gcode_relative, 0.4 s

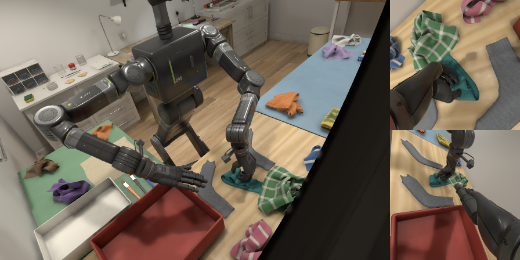R 371 -360 958, 4 4 -100, 64 77 5, 28, tips 56 104 74, 26 141 100, 4 153 102, -17 145 97, -40 123 85. L 437 -112 840, -48 -11 -87, -85 -19 49, 19, tips 14 -30 125, 21 -63 125, 4 -63 125, -13 -64 122, -28 -66 109. Base. Camera 843 -561 1619, -63 44 -64, 68 72 -17

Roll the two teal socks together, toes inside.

T1 G91 G1 X0.3 Y0.0 Z-0.1 A0.0 B0.0 C0.0 S28.3
T2 G91 G1 X2.9 Y1.3 Z0.6 A-3.0 B13.5 C-0.3 S18.2
